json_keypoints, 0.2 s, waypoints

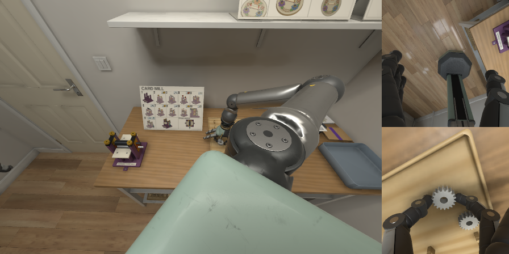R 228 -566 25, 2 0 -100, 97 23 2, 34, tips 0 -29 145, 23 102 129, 0 22 147, -23 102 129. L 594 191 373, 0 0 -100, 0 -100 0, 126, tips 0 76 145, 23 -74 147, 0 -74 147, -23 -74 147. Base. Head -54 48. Camera 100 -65 702, 39 -54 -75, -81 -59 0
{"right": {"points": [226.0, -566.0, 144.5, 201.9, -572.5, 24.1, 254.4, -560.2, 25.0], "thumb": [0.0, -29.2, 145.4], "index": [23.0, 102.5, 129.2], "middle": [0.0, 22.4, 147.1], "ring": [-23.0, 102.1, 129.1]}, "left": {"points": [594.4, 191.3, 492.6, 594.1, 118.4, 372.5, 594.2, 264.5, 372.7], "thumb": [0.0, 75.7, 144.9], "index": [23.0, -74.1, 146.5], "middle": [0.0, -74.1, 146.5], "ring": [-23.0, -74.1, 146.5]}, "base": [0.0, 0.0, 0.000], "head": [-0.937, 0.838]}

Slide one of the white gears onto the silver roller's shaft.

{"right": {"points": [225.9, -566.0, 143.4, 210.5, -570.3, 23.1, 246.7, -561.9, 23.9], "thumb": [0.0, -23.1, 143.5], "index": [23.0, 100.9, 130.2], "middle": [0.0, 13.7, 144.3], "ring": [-23.0, 101.9, 129.4]}, "left": {"points": [594.7, 191.0, 492.5, 594.4, 118.0, 372.4, 594.5, 264.1, 372.6]}, "base": [-0.1, 0.0, 0.000]}
